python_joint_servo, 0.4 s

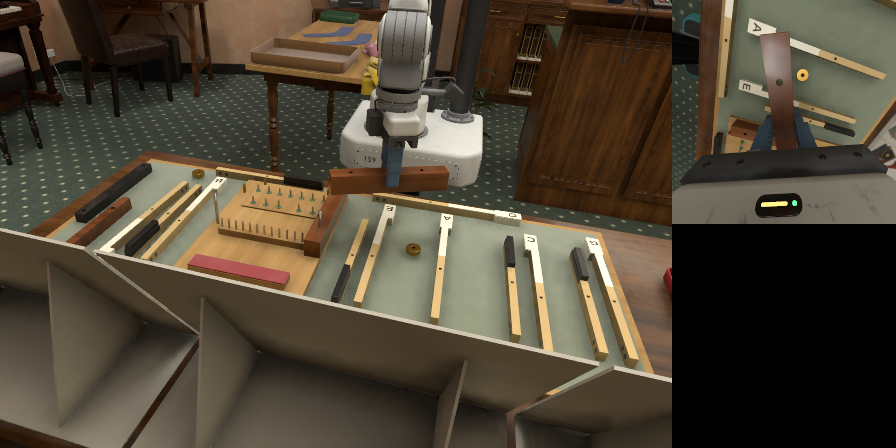R joints -6 15 118 1 47 72, 495 46 151, 0 1 -100, 92 39 0, 28. Torso joints 513. Base. Camera 1230 125 529, -81 -19 -55, -25 97 4
arm.servo_j([-0.099, 0.265, 2.056, 0.013, 0.824, 1.258])
arm.gripper.move(0.028)
torso.move(0.513)
base.move(0.000, 0.000, 0.000)

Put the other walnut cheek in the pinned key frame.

arm.servo_j([0.095, 0.268, 2.052, 0.007, 0.822, 1.635])
arm.gripper.move(0.000)
